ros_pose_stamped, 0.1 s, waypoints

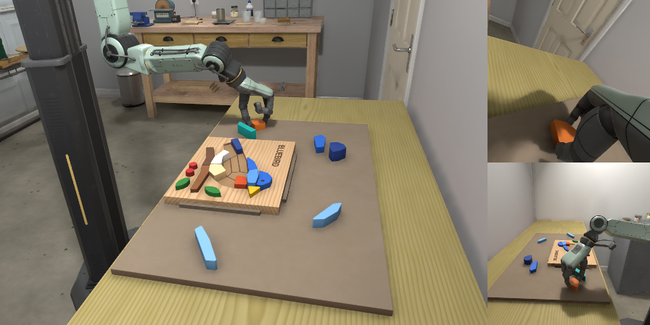R 504 -99 42, 4 1 -100, 95 32 4, 21, tips 20 26 149, 20 82 150, 8 52 83, -13 49 75. Base. Camera 390 -1269 509, 5 88 -47, 100 -7 -4
pose: {position: {x: 0.5037, y: -0.0987, z: 0.0415}, orientation: {x: 0.584, y: 0.812, z: 0.016, w: 0.011}}
gripper: {position: 0.0215}
thumb: {thumb_x: 0.0195, thumb_y: 0.0264, thumb_z: 0.1486}
index: {index_x: 0.0199, index_y: 0.0819, index_z: 0.1499}
middle: {middle_x: 0.0082, middle_y: 0.0521, middle_z: 0.0835}
ring: {ring_x: -0.0134, ring_y: 0.0488, ring_z: 0.0747}
base: {forward: 0.0000, left: 0.0000, turn_left: 0.000}

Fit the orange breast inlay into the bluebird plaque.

pose: {position: {x: 0.5037, y: -0.0987, z: 0.0416}, orientation: {x: 0.584, y: 0.812, z: 0.016, w: 0.011}}
gripper: {position: 0.0063}
thumb: {thumb_x: 0.0203, thumb_y: 0.0377, thumb_z: 0.1468}
index: {index_x: 0.0210, index_y: 0.0717, index_z: 0.1479}
middle: {middle_x: 0.0082, middle_y: 0.0520, middle_z: 0.0808}
ring: {ring_x: -0.0134, ring_y: 0.0487, ring_z: 0.0734}
base: {forward: 0.0001, left: 0.0000, turn_left: 0.000}
